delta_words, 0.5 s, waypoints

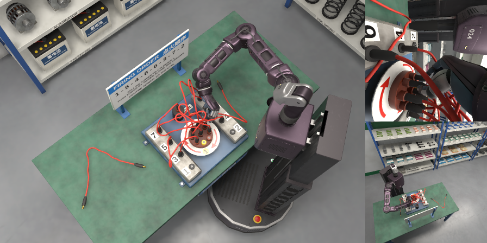R 127 1599 660, -31 71 -64, 87 -5 -49, 10, tips 13 23 104, 12 56 105, 6 37 62, -8 33 57, -18 32 52. Base. Camera 1744, 1 93 38, 100 -1 0

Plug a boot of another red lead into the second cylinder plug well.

R right 46 up 95 away 26 tipaway 0 open 4t499497500i500503500m500500500r500500498l500500499 B500500500
